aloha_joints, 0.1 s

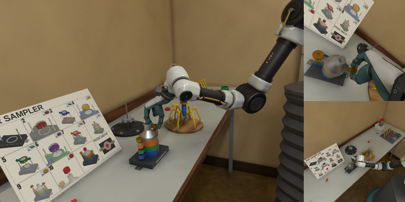R joints 17 17 95 -13 -90 54, 486 -418 114, 1 1 -100, 53 -85 0, 20, tips 13 30 124, 24 64 125, 6 67 125, -10 43 56, -22 42 51. Torso joints 401. Base. Camera 796 371 461, -35 -90 -28, -92 38 -7
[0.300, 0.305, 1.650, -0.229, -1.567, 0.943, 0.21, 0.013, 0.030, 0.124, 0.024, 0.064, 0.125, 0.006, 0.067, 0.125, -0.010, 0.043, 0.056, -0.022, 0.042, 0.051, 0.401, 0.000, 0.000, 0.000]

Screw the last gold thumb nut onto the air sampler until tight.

[0.323, 0.297, 1.614, -0.264, -1.586, 0.987, 0.25, 0.014, 0.027, 0.124, 0.024, 0.067, 0.125, 0.006, 0.070, 0.125, -0.011, 0.043, 0.056, -0.021, 0.042, 0.051, 0.401, 0.000, 0.000, 0.000]
